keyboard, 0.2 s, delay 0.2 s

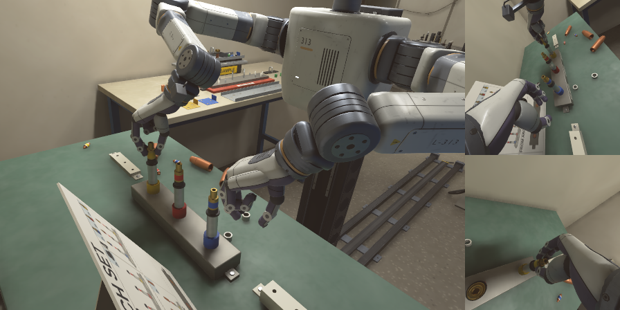R -163 350 644, 1 100 -1, -100 1 8, 11, tips 14 34 124, 24 61 125, 6 60 125, -10 42 56, -22 41 51. L 54 329 404, 0 100 0, 88 0 -48, 29, tips 15 -25 124, 24 -69 125, 6 -69 125, -10 -41 66, -21 -39 60. Base. Camera 502, 3 48 88, 100 -7 0

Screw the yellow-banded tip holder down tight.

R> e17 x11
